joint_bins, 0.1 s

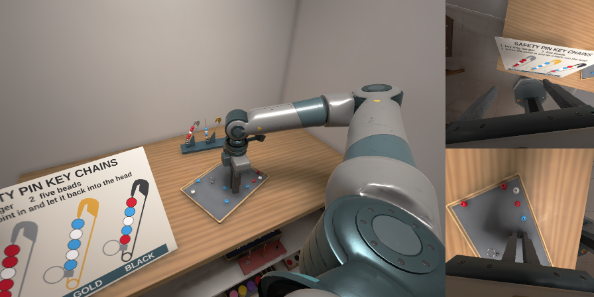R joints 94 83 -108 123 -97 78 -18, 428 -475 840, 0 0 -100, -85 52 0, 14. L joints 121 28 -91 104 -60 96 -103, 514 94 1172, 0 0 -100, 0 -100 0, 128. Torso joints 663. Base. Head -48 37. Camera 113 -66 1402, 54 -59 -60, -74 -67 0

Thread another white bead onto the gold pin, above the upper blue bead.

133 129 134 128 134 137 126 22 128 128 128 128 128 128 128 255 128 128 128 128 128 128
